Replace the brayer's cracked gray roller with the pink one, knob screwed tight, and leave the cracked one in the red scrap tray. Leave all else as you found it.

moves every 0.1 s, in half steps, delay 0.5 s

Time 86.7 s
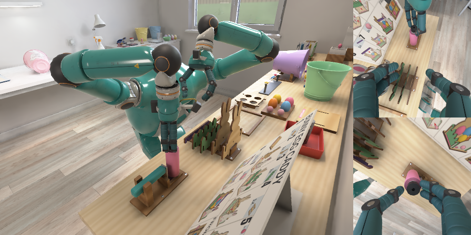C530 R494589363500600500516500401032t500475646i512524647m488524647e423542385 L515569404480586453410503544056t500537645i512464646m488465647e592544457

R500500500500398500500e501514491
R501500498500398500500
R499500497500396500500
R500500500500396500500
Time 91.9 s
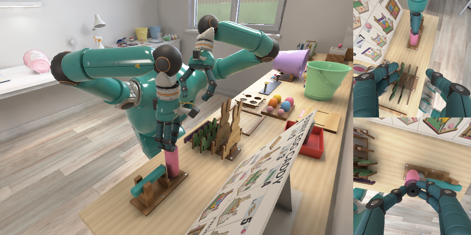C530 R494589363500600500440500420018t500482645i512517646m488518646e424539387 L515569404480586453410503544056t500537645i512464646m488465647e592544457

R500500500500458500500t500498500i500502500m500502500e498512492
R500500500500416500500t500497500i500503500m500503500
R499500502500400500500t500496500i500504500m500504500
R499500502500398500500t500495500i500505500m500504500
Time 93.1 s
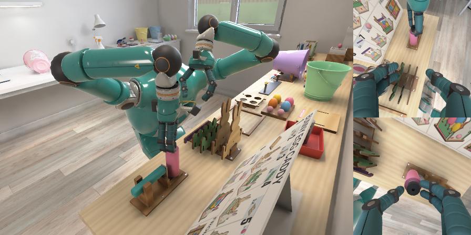C530 R494589363500600500496500400032t500475646i512523647m488524647e424541386 L515569404480586453410503544056t500537645i512464646m488465647e592545457

R500500500499398502500
R498500499500398500500e498514492
R499500497500396500500
R501500498500396500500
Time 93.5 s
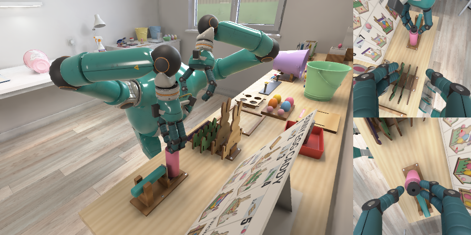C530 R494589363500600500568500427032t500475646i512523647m488524647e423543384 L515569404480586453410503544056t500537645i512464646m488465647e592544457

R503500499498396499500
R501500498498396499500
R500500500499396502500
R500500500499398502500e502512492
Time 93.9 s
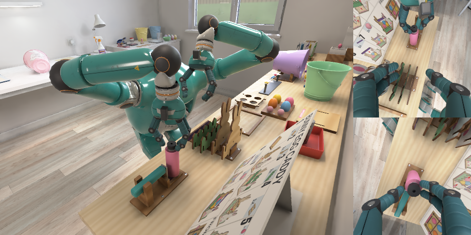C530 R493589362500600500600500506032t500475646i512523647m488524647e423545383 L515569404480586453410503544056t500537645i512464646m488465647e592545457

R501500498500398500500
R501502498500396500500
R502500501500396500500
R502500501500398500500
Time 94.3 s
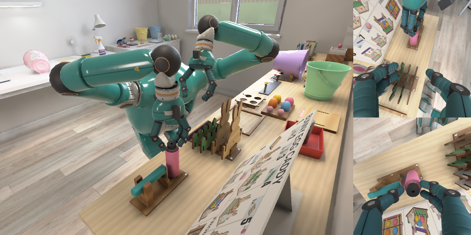C530 R494589362500600500573500568032t500475646i512523647m488524647e424546382 L515569404480586453410503544056t500537645i512464646m488465647e592545457

R500500500498398499500
R500500500498396499500e501510494
R502500501499396502500
R502500501499404502500t500505500i500495500m500495500
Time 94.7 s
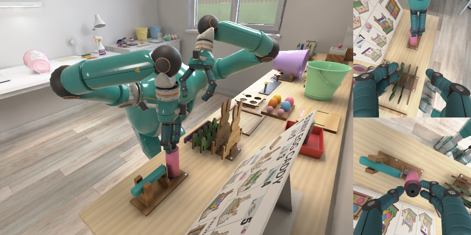C530 R494589362500600500495500600032t500475646i512523647m488524647e424548381 L515569404480586453410503544056t500537645i512464646m488465647e592544457

R502500501500440500500t500506500
R500500500500478500500t500506500i500495500m500494500
Rt500506500i500494500m500494500
Rt500501500i500494500m500494500
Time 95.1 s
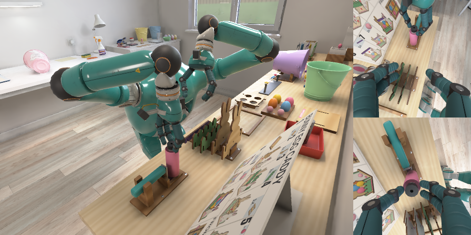C530 R494589362500600500426500568031t500475646i512523647m488524647e424550380 L515569404480586453410503544056t500537645i512464646m488465647e592544457

R500500500500500500500t500504498i500498499m500497499
Rt500509496i500495497m500495497
R500502500500502500500t500516493i500492496m500491496
R500502500500516500500t500524489i500484493m500484493
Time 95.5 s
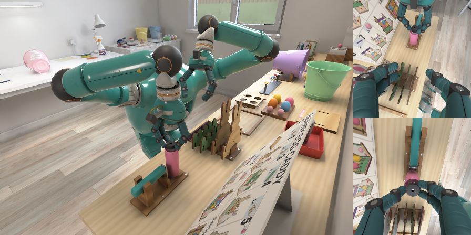C530 R494589362500600500415500553022t500480646i512519647m488519647e425550380 L515569404480586453410503544056t500537645i512464646m488465647e592544457

R498500499500534500500t500528486i500479491m500479491
R498500499500562500500m500478491
R497500498500586500500i500478491e497500501
R497500498500596500500m500479491
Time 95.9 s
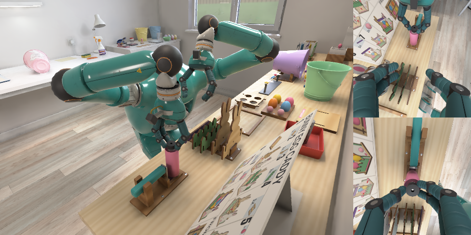C530 R494589362500600500416500554019t500481645i512517646m488518646e425550380 L515569404480586453410503544056t500537645i512464646m488465647e592544457

R497500498500600500500
R497500498500600500500
R497500498501600498500
R497500498501600498500e496498502
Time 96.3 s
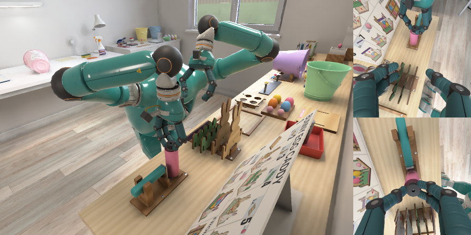C530 R494590362500600500446500584017t500483645i512517646m488517646e424549380 L515569404480586453410503544056t500537645i512464646m488465647e592544457

R496500500500600500500
R496500500500600500500
R496500500500600500500
R497500501500600500500
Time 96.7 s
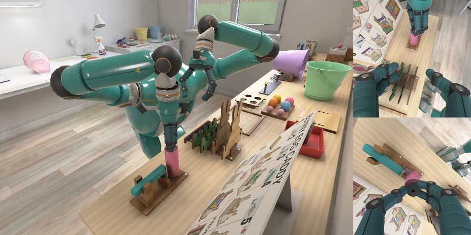C530 R494590362500600500528500596017t500483645i512517646m488517646e424548381 L515569404480586453410503544056t500537645i512464646m488465647e592544457

R497500501502600501500e499496502
R496500502502600501500
R496500502500600500500
R499500502500600500500
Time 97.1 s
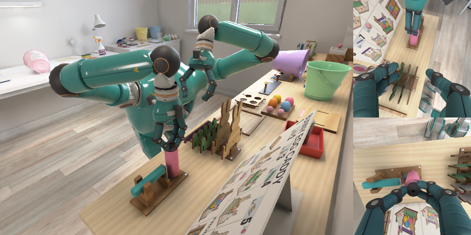C530 R493590362500600500581500559017t500483645i512517646m488517646e423546382 L515569404480586453410503544056t500537645i512464646m488465647e592545457

R499500502500598500500
R499500502502590501500e502494504
R499500502502578501500
R501500503502566501500
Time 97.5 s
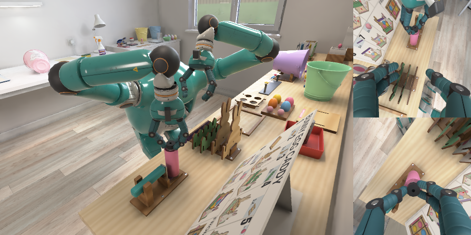C530 R493590363500600500599500487017t500483645i512517646m488517646e422545383 L515569404480586453410503544056t500537645i512464646m488465647e592544457

R501500503500556500500
R499500502500544500500
R499500502502534501500
R498500499502522501500
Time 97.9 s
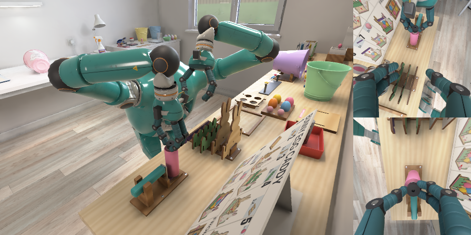C530 R493590363501600500570500428017t500483645i512517646m488517646e422544384 L515569404480586453410503544056t500537645i512464646m488465647e592545457

R498500499500512500500
R498500499499506502500
R498500499501506503500
R497500498502506501500
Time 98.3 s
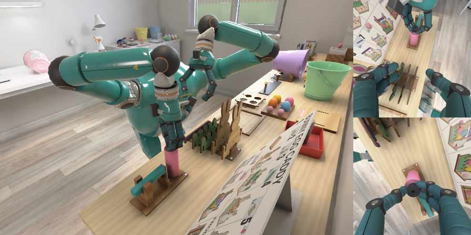C530 R493590363501600500541500409017t500483645i512516646m488518646e422542385 L515569404480586453410503544056t500537645i512464646m488465647e592544457

R497500498500506500500
hold
hold
R498500499t500520491i500486494m500483493
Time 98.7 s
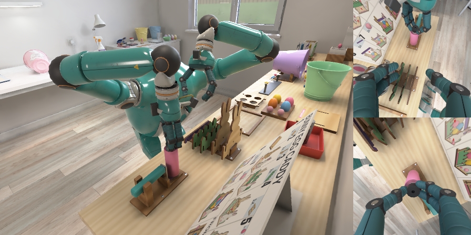C530 R494590363500600500535500406017t500483645i512515646m488518646e423542385 L515569404480586453410503544056t500537645i512464646m488465647e592544457

R500498500t500507497i500495498m500494498
R500488500t500499500i500501500m500501500e504502498
R496472500t500498500i500502500m500502500
R483450493t500497500i500503500m500502500
R467434486t500496500i500504500m500503500
R442452476t500488500i500513500m500511500
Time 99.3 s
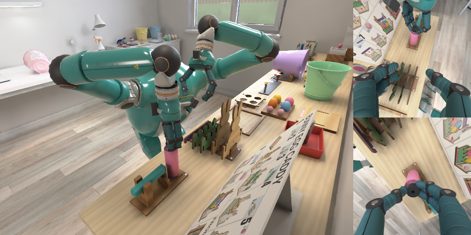C530 R494589363500600500533500406018t500482645i512516646m488518646e423542385 L515569404480586453410503544056t500537645i512464646m488465647e592544457

R428476468t500487500i500514500m500511500
R442490473m500509500
R463496484
R483498493
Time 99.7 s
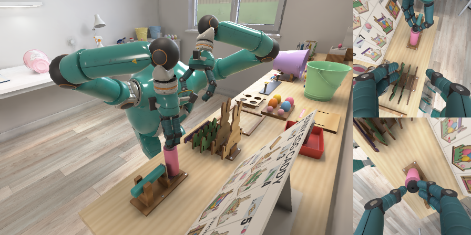C530 R491582362500600500533500406023t500480645i512518646m488521646e422541386 L515569404480586453410503544056t500537645i512464646m488465647e592544457

hold
hold
hold
hold
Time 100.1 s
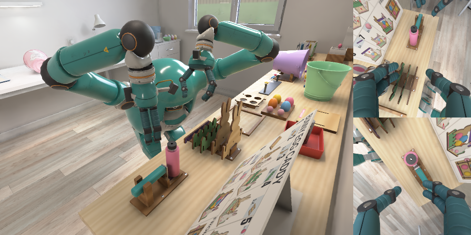C530 R477576356500600500533500406048t500467645i512532646m488532647e414543387 L515569404480586453410503544056t500537645i512464646m488465647e592544457

hold
hold
hold
hold
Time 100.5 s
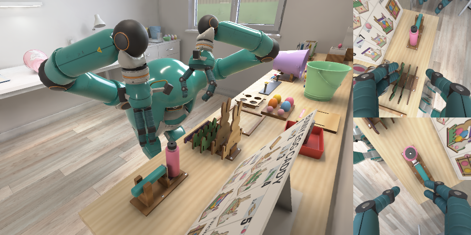C530 R477576356500600500533500406049t500466645i512533646m488532647e414543387 L515569404480586453410503544056t500537645i512464646m488465647e592544457

hold
hold
hold
hold
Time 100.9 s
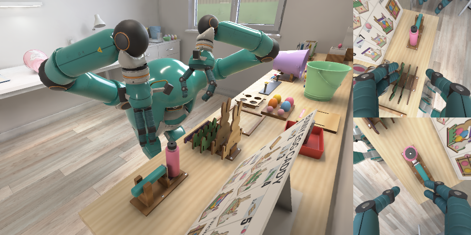C530 R477576356500600500533500406049t500466645i512533646m488532647e414543387 L515569404480586453410503544056t500537645i512464646m488465647e592544457

hold
